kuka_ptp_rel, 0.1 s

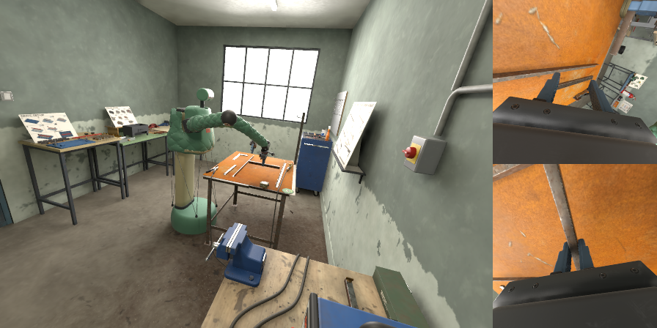R joints 110 31 -127 103 -72 52 -119, 764 -76 126, -1 17 -99, 1 -99 -17, 15. L joints 69 69 -80 129 105 -49 50, 579 172 173, 1 -71 -71, 1 -71 71, 55. Torso joints 658. Base. Camera 1074 -1924 736, -24 92 -32, 96 28 9

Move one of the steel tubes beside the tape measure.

R: PTP_REL {A1 -0.95, A2 -0.09, A3 0.89, A4 -1.81, A5 -1.29, A6 3.10, A7 -0.60}
R: GRIP(0.1)
L: PTP_REL {A1 -0.04, A2 -0.01, A3 -0.03, A4 -0.01, A5 -0.05, A6 0.04, A7 -0.02}
